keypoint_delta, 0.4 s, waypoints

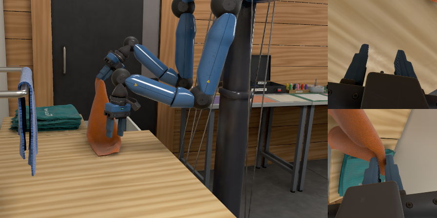R -294 287 1809, -61 73 -29, -44 -62 -64, 13. L -176 447 1425, -10 99 -3, 68 9 72, 45. Base. Camera 1384, 1 23 97, 100 -4 0

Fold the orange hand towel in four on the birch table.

R500500500497496496503504504 L500500500 B500500500
